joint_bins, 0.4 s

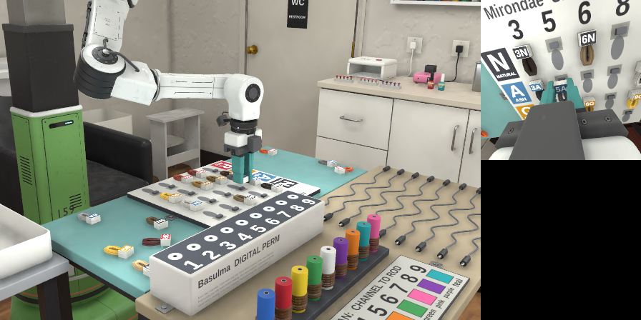R joints 51 63 -115 119 54 -84 76, 731 62 47, 0 0 -100, -1 -100 0, 24. Torso joints 531. Base. Camera 1502 -888 494, -60 73 -31, 77 64 2

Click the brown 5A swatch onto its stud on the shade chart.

130 127 126 126 126 131 125 0 128 128 128 128
